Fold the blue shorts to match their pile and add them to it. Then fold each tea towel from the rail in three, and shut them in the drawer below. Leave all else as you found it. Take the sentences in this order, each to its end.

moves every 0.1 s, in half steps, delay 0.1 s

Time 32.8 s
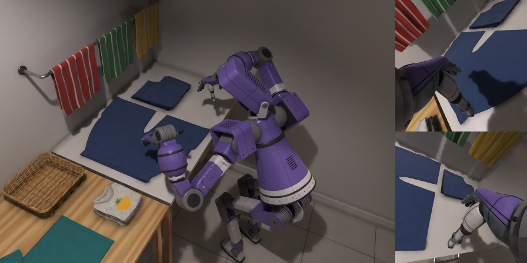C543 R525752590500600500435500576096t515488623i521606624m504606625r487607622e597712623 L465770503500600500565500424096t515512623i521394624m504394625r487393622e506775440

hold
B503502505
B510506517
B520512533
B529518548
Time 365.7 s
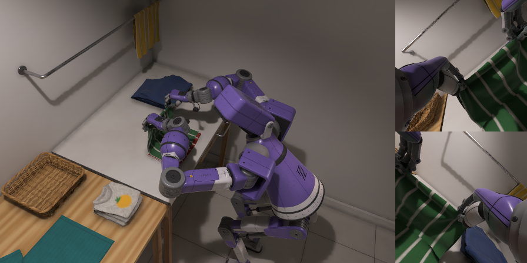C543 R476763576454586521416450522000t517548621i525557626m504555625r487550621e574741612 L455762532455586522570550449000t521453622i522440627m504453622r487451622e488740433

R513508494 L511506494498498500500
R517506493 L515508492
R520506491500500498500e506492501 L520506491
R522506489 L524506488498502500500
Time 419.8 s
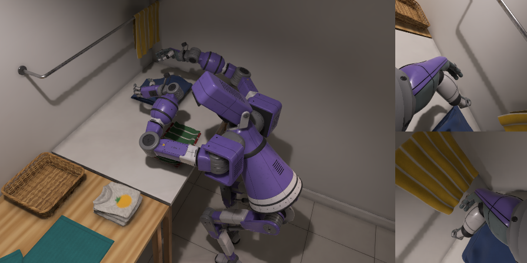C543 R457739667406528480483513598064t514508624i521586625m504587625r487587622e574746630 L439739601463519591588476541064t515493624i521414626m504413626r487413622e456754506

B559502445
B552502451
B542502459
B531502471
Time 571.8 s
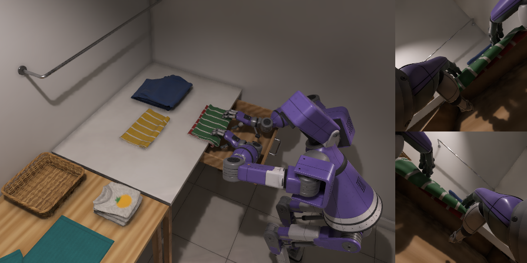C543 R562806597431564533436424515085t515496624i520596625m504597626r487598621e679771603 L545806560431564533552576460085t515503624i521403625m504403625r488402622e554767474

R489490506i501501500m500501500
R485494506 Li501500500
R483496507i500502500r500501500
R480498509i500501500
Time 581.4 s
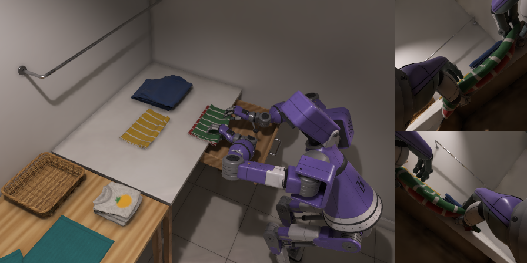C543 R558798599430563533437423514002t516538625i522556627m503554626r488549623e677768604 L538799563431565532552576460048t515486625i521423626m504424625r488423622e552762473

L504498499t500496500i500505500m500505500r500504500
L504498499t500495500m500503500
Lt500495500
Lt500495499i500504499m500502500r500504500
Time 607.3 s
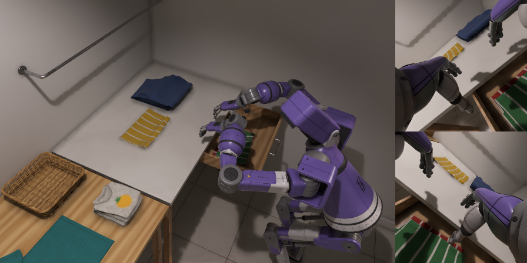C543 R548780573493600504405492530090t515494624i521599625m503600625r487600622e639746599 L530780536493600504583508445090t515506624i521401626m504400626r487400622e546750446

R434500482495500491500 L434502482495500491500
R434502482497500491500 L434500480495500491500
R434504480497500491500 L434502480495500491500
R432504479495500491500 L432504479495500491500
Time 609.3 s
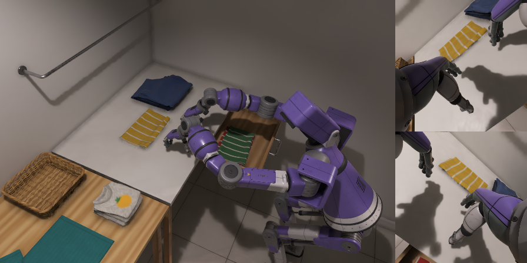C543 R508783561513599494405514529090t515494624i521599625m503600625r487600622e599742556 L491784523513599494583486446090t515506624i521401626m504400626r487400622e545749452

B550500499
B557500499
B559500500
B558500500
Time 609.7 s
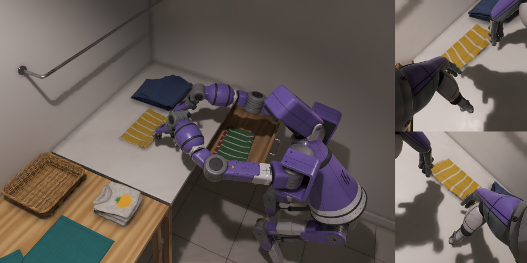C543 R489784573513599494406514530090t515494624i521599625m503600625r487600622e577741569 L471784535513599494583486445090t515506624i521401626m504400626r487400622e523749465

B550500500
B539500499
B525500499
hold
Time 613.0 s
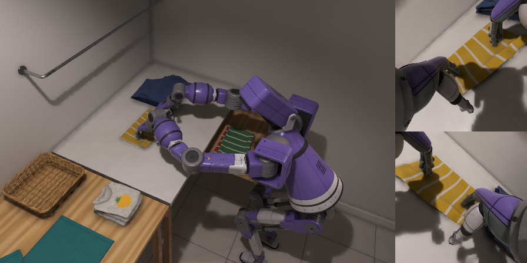C543 R470794583513599494405514529090t515494624i521599625m503600625r487600622e561747576 L452794545513599494583486445090t515506624i521401626m504400626r487400622e508754473

R500504500 L500504500
R500504500 L500504500
R500504500 L500504500
R500506500m501500500 L500506500
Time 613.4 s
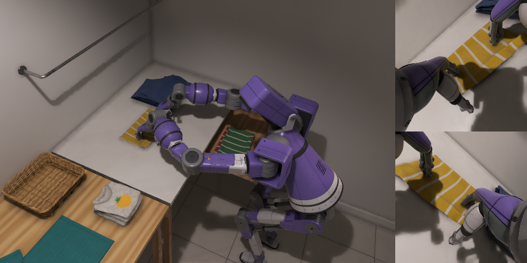C543 R470795582513599494405514529090t515494624i521599625m503600625r487600622e562747576 L452795545513599494583486445090t515506624i521401626m504401626r487400622e508754473

hold
hold
R504504499 L502506498
R507504497 L507504497
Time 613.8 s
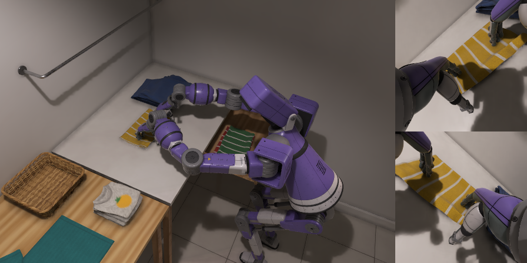C543 R470795583512599495405514529090t515494624i521599625m504599625r487600622e562747577 L452795545512599495583487445090t515506624i521401626m504401625r487400622e508755473

R509506495 L509504495m501500500
R511504494 L511506494
R515504494m500498501 L513504494m501502500
R517504493 L515504492m500503500
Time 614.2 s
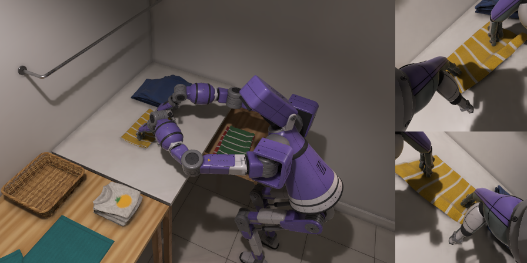C543 R471795582512599495405513529091t515494624i521599625m504601625r487600622e563748581 L454795545512599495583487445091t515506624i521401626m504399625r487400622e508755471

R517504493m500497501 L517504493
R517504493 L517504493m500503500
R515504492m500496500 L513502492
R513504494 L511502494m500503501
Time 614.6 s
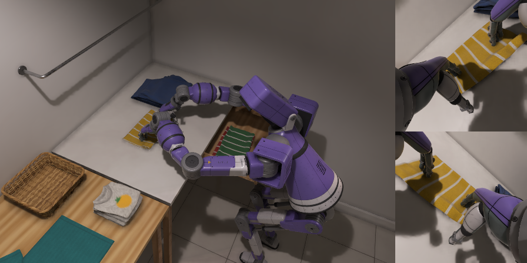C543 R475795580512599495405513529091t515494624i521599625m504601625r487600622e566749587 L457795543512599495583487445091t515506624i521401626m504400625r487400622e508756468

R511504496 L509504495
L507504497m499502501
R504504499 L505504497
hold
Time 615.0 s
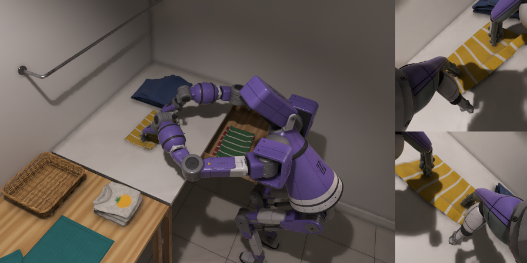C543 R477795579512599495405513529090t515494624i521599625m504599625r487600622e568750590 L459795542512599495583487445090t515506624i521401626m504401625r487400622e508756465

hold
hold
B496500500
Lm500502501 B485500500
L502504498 B471500500
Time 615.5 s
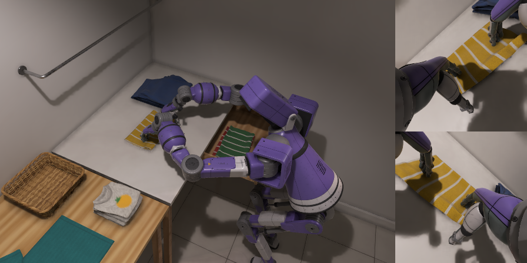C543 R477795579512599494405513529090t515494624i521599625m504599625r487600622e570750589 L460795542512599495583487445090t515506624i521401626m504400625r487400622e510756464

R507502495m501498501 B457500500
B446500501
Rm501498502 B441500501
Lm501504501 B441500501
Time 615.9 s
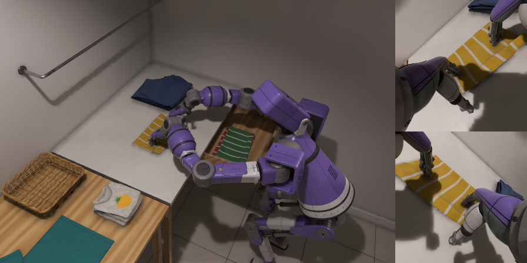C543 R494795569512599495405513529090t515494624i521599625m504600625r487600622e588750578 L476795532512599495583487445091t515506624i521401626m504400625r487400622e528756453

Rm500497501 B447500500
B456500500
Lm500502500 B469500500
Rm500498500 B484500500
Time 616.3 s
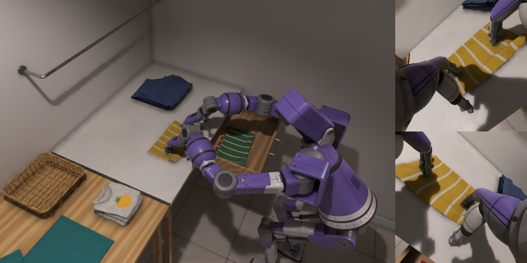C543 R513795557512599495405513529090t515494624i521599625m504599626r487600622e604750568 L495795520512599495583487445090t515506624i521401626m505402626r487400622e545756443

hold
hold
Lm500499500
Rm499503500 Lm500496500
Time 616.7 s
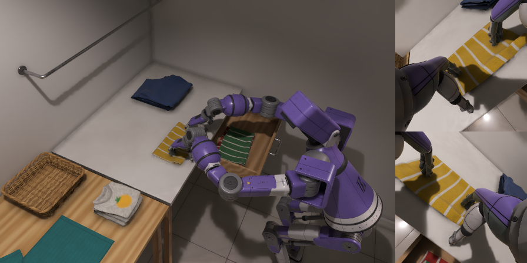C543 R514795556513599494405514529088t515494624i521599625m505595626r487600622e605750567 L497795519512599495583487446088t515506624i521401626m504406625r487400622e546756442

Rm499504500 Lm499495500
Rm499505500 Lm499494500
hold
Rm499505500 Lm500494500
Lm500494500
Rm500505500
R498502500500500500500 L498502500500500500500
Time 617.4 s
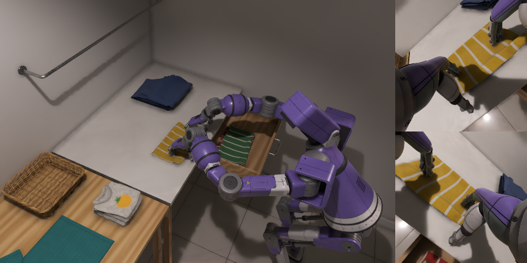C543 R515795556513599494405514529089t515494624i521599625m504598625r487600622e605750567 L497795519512599495583487445090t515506624i521401626m504401625r487400622e546756442

hold
Rm500504499
R500502502 L500502502
Rm500502500
R501502504 L502502502m500499500
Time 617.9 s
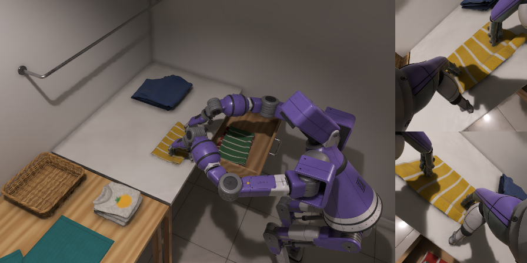C543 R514795556512599495405513529091t515494624i521599625m504602625r487600622e605750567 L497795519512599495583487446091t515506624i521401626m504399625r487400622e546756442

R505502505 L505504505
R511504510m500499500 L509504509
R512504512 L514504514m501500501
R516504517m500498500 L518504517
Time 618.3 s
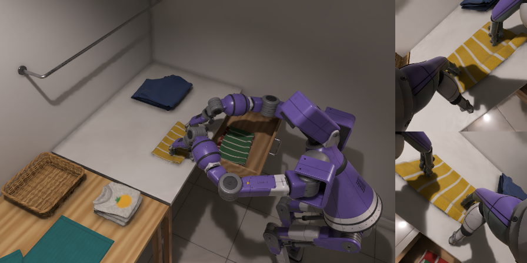C543 R516795558512599495405513528091t515494624i521599625m504602625r487600622e607750570 L499795521512599495583487446092t515506624i521401626m503398625r487400622e546756443

R520504517m500498501 L519504519m502502501
R521504520m500497501 L521504520
R521504521 L523504522m501503500
R521504521m499497501 L521504521
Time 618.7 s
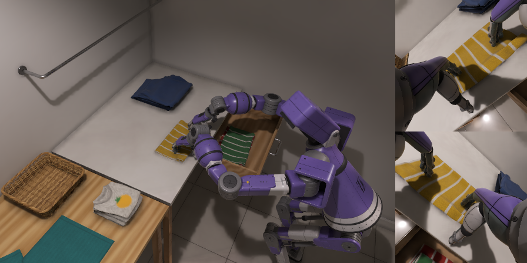C543 R520795562512599495405513529090t515494624i521599625m505600625r487600622e611751575 L503795524511599495583488446091t515506624i521401626m504399625r487400622e546757445

R521504521 L521504521
R521506521 L523504522
R523506524m499498500 L521504521
R523504524 L521504523m501501501
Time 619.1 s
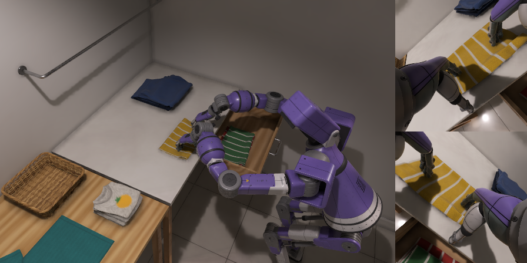C543 R525795566512599495405513528090t515494624i521599625m504599625r487600622e615752580 L507795529512599495583487446090t515506624i521401626m504401625r487400622e546757447

R521504523 L521504523
R519504523 L521504523
R519504523 L521504523
R520504525m500500501 L520504525
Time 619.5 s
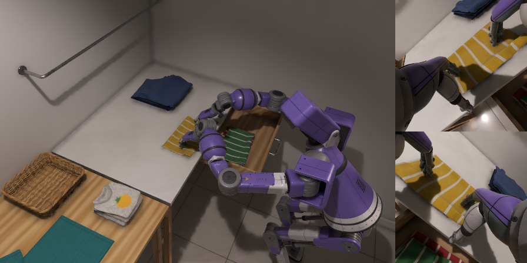C543 R529795571512599495405513529089t515494624i521599625m504598625r487600622e619753585 L511795533511599495583488446090t515506624i521401626m504401626r487400622e546758451

R520504525 L520504525
R518504525m500501500 L520504525
R518506525 L520504525
R518506525m499500500 L518504525m500499500
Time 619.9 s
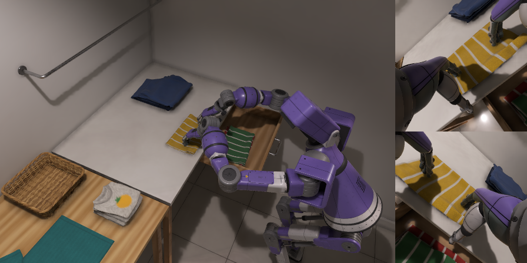C543 R532795575512599495405513528090t515494624i521599625m504599625r487600622e622753587 L515795538511599495583488446090t515506624i521401626m504401626r487400622e546758454

R520506525 L518504527
R520504525 L518504527
R518504525 L520504525
R518506525 L520504525
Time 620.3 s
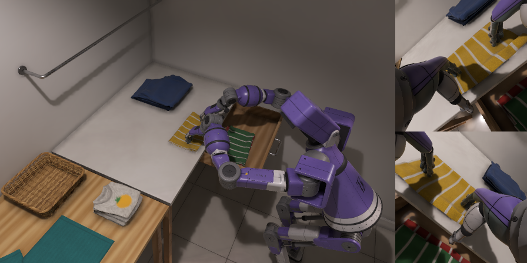C543 R536795580512599495405513528090t515494624i521599625m504600625r487600622e626754591 L518795543512599495583487446090t515506624i521401626m504401625r487400622e547758458

R518504525 L521504523
R521504523 L519502523m501500500
R521504523 L521504523
R521504523 L521504523
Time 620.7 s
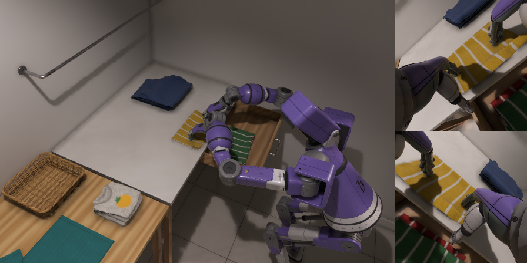C543 R540795585512599495405513528090t515494624i521599625m504600625r487600622e630754594 L522795548512599495583487446090t515506624i521401626m504401625r487400622e548758463

R521506523 L521502521
R521504521 L521502521
R521504520 L521504521
R523504520 L523504520
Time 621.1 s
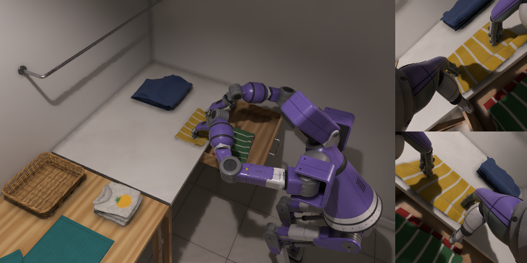C543 R544795589512599495405513528090t515494624i521599625m504600625r487600622e635755596 L527795552512599495583487446090t515506624i521401626m504401625r487400622e549758467

R525504520 L525504520
R527504518 L527504518m501500501
R527504518 L527502518
R528504516 L528504516
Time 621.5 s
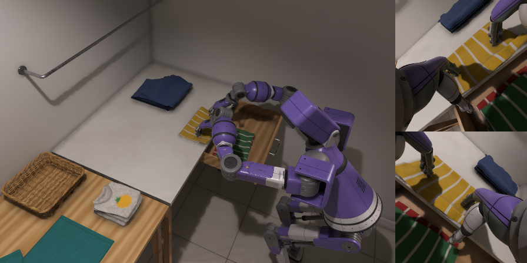C543 R550795594512599495405513529090t515494624i521599625m504600625r487600622e641755599 L532795556512599495583487446091t515506624i521401626m504400625r487400622e550759471

R528504515 L528504515
R528504513 L528502513m501502501
R529504509 L529502509
R530502505 L530502505m500502500
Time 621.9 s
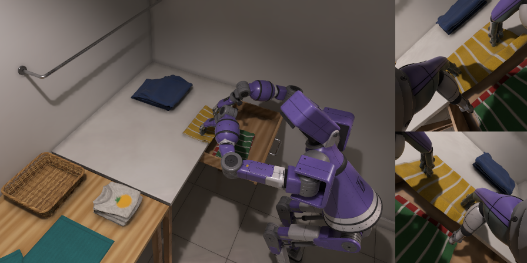C543 R556795596512599495405513529090t515494624i521599625m504600625r487600622e647755602 L538795559511599495583488446091t515506624i521401626m505400626r487400622e551759473

R528502502m500498501 L528502502
R526504500 L528502500
R527502498 L527502498
R525502496m500497500 L525502498
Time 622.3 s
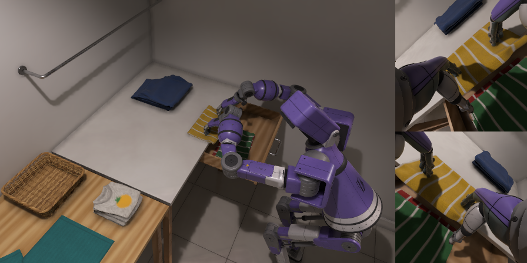C543 R561795596512599495405513529090t515494624i521599625m504600626r487600622e652756603 L544795559512599495583487446090t515506624i521401626m504401625r487400622e552760474

R519504497 L519502497
R515502496 L515502496
R510502498 L510502498
Lm500502500
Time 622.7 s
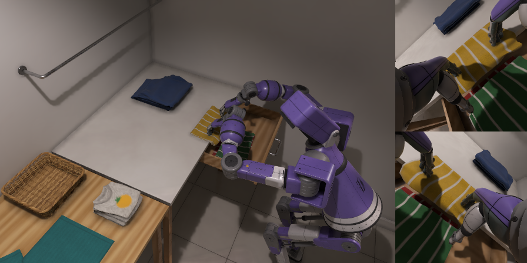C543 R565795595512599495405513529089t515494624i521599625m504598625r487600622e655756604 L547795558512599495583487445090t515506624i521401626m504400625r487400622e552760474

R502502498
Rm501500500
R500502500
hold
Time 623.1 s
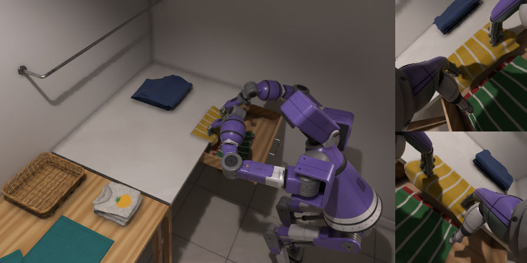C543 R565795595512599495405513529090t515494624i521599625m504599625r487600622e656756604 L547795558512599495583487445090t515506624i521401626m504401625r487400622e552760474

hold
hold
hold
Lm500500501
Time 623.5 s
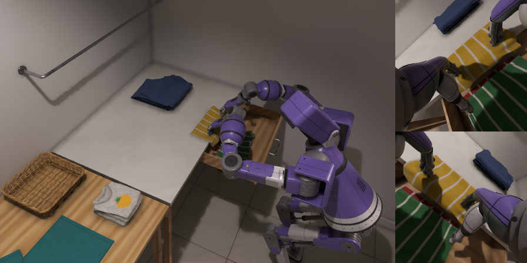C543 R565795595512599495405513529089t515494624i521599625m504599625r487600622e655756604 L547795558512599495583487445090t515506624i521401626m504401625r487400622e552760474

hold
Rm500501500
R500502500
hold
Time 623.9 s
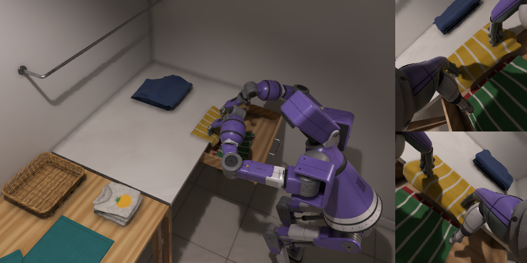C543 R565795595512599494405513529090t515494624i521599625m504599625r487600622e655756604 L547795558512599495583487445090t515506624i521401626m504401626r487400622e552760474

hold
Lm499500500
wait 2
Rm500501501
hold
R500504500502500502500r500499499 L500504498502500502500t500499500
R502508500505500509500 L500506498503500509500m500500499
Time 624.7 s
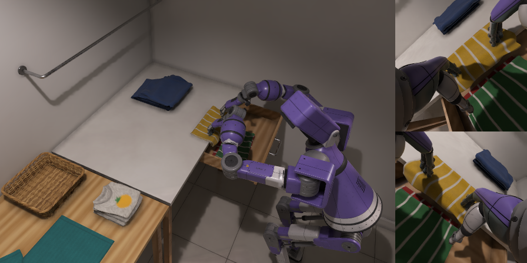C543 R565795595512599495405513529090t515494624i521599625m504599626r487600622e656756604 L547795558512599495583487445090t515506624i521401626m504401626r487400622e551761473

R502510500506500513500t500501500m500500499 L502508498506500513500t500498501r500504500
R502510500508500515500 L502510498508500515500t500499500m500501500r500501500
R502512500507500517500t500502500i500498500r500497500 L502510498507500517500r500503500
R502510500507500517500t500501500i500499500r501500500 L502510498507500517500t500494501i500503501m500503501r500504500
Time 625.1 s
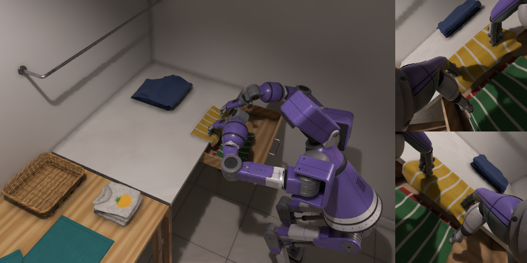C543 R565797595502600500404502529088t515495625i521599625m504598625r487599621e661758605 L547797558501600500583499445088t515504625i521401626m504402625r487402622e551762471

R504510501508502515500m500500501 L502510500508500515500t500501500i500499500m500501501r500501500
R502510498508502515500r500501500 L502510498508500515500t500497500i500502500m500502500r500503500
R502510498505500517500i500499500r500499500 L502510498506500515500t500503499i500499499m501500500r500497500
R502510500507500517500m500499500 L502510498506500515500t500499500m500501500r500501500
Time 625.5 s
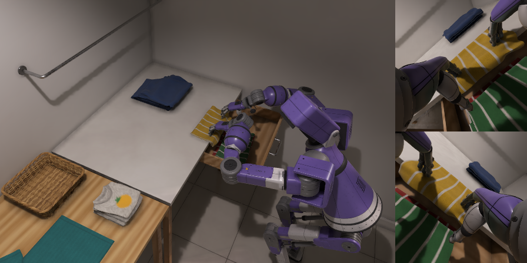C543 R565798595491599505405490530087t515496625i521598625m504598625r488599621e666760605 L548798558490599505583511445085t515502625i521402626m504403626r487405622e551764470

R502510500508500515500t500502500r500496500 L502510500508500515500t500494501i500503501m500503500r500503500e499504494
R500510500508500515500t500506501i500496501m500498500r500494500 L502510500507500517500t500501500i500501500m500501500r500501500
R500510500507500517500t500501500i500499500m500499500r500498500 L500508500507500517500t500497500i500503500m500502500r500502500
R500508500507500517500t500504500i500496500m500498500r500497500 L500510500508500515500t500504499i500499499m500501500r500498500
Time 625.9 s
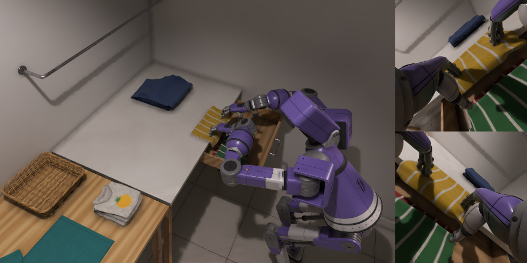C543 R565800596477597511408475529082t515500625i521596626m504596625r488593621e672763605 L548800558477597511580525446082t515500625i521403626m504404625r487406622e551766469

R500510500508500515500t500498500i500501500m500499500r500501500 L500510500508500515500t500496500i500502500m500503500r500502500
R500510502507500517500t500504500i499497500m500498500r500497500 L500508500507500517500t500502499i500501500m501500500r500498500
R500508502507500517500t500499500i500499500m500499500r500502500 L498508500507500517500t500499500i500503500m500501500r500503500
R500508500507500517500t500499499i500499500 L498508502507500517500t500494500i500505500m500503500r500504500
